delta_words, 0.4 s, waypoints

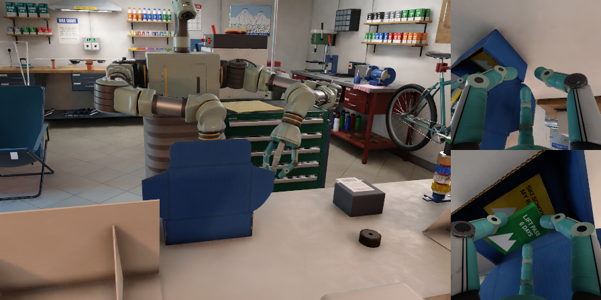R -36 432 951, 2 100 -4, 69 -4 -72, 55, tips 0 -38 146, 27 16 145, -31 21 146. L 159 389 1016, -30 90 -30, 93 36 13, 30, tips 0 23 147, 20 -12 146, -20 -12 147. Base. Camera 1393, 1 30 95, 100 -2 0

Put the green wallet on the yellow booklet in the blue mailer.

R right 3 down 42 near 4 tipaway 0 close 15t500513497i490493496m515488495 L right 1 tipaway 0 close 1i499501500m500500500 B500499500
